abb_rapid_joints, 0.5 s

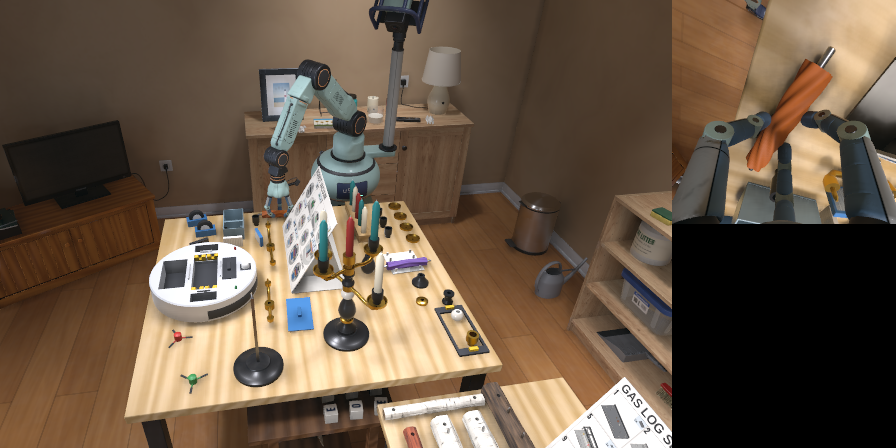R joints 49 36 110 6 32 -47, 306 -358 27, -1 0 -100, 99 -12 -1, 40, tips 0 -26 148, 25 16 147, -25 16 147. Torso joints 319. Base. Camera 2068 -479 1080, -83 17 -53, 19 98 2
MoveAbsJ [48.8,36.3,109.6,5.7,31.9,-47.0], vmax, fine, tool0;
g_MoveTo 40.5;
Set_thumb [0.0,-25.6,147.9];
Set_index [24.9,15.9,146.8];
Set_middle [-25.1,15.6,147.0];
Set_torso [319.4];
Set_base [0.0,0.0,0.0];

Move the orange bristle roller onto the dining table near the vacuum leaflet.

MoveAbsJ [48.8,36.3,109.6,5.8,31.8,-47.0], vmax, fine, tool0;
g_MoveTo 52.4;
Set_thumb [0.0,-31.9,146.0];
Set_index [31.1,19.6,146.8];
Set_middle [-31.4,19.4,146.9];
Set_base [-0.2,0.0,0.0];
